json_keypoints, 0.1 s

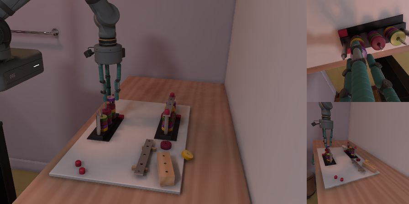R 401 186 123, 1 1 -100, 49 -87 0, 35. Base. Camera 722 -754 504, -15 91 -38, 98 17 3
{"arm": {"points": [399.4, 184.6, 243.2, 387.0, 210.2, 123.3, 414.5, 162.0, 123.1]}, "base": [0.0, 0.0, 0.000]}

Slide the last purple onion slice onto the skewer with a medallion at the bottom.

{"arm": {"points": [401.1, 183.7, 219.4, 388.5, 206.7, 99.6, 413.6, 162.5, 99.2]}, "base": [0.0, 0.1, 0.000]}
